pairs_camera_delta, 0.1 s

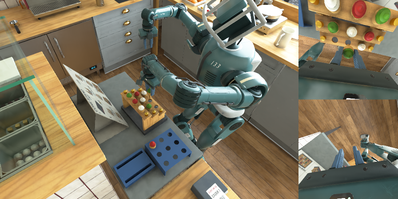R -7 -351 1261, 0 64 77, 95 -24 19, 29. L 4 -45 1068, 0 64 77, -61 -61 51, 32. Base. Camera 966, -1 -64 -77

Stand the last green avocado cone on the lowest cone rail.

R: position x=+0 y=+0 z=+0 | L: position x=+0 y=+4 z=+5 rotation rx=-0.2 ry=+0.0 rz=-0.3 grip=-1 | base forward=+0 left=+0 turn_left=+0.0
